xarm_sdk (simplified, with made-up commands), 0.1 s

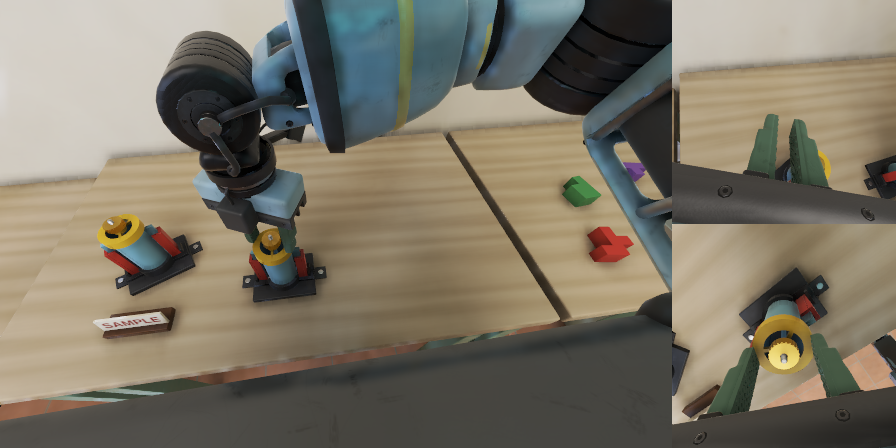R 397 54 136, -1 0 -100, -43 -90 0, 50. L 477 369 257, 75 -36 -55, -43 -90 0, 13. Base. Head -8 54. Camera 184 -11 447, 58 -9 -81, -15 -99 0
right.set_servo_cartesian([397.4, 54.2, 136.2, 179.8, 0.2, -25.4])
right.set_gripper_position(388)
left.set_servo_cartesian([477.3, 368.8, 257.2, 179.9, -56.3, -25.4])
left.set_gripper_position(100)
base.move(0.0, 0.0, 0.0)
head.move(-8.4, 53.8)

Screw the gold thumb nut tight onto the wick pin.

right.set_servo_cartesian([398.1, 51.8, 150.2, 181.2, 0.7, -25.4])
left.set_servo_cartesian([477.3, 368.9, 256.9, 179.9, -56.3, -25.4])
base.move(0.0, -0.2, 0.0)
head.move(-8.3, 53.8)
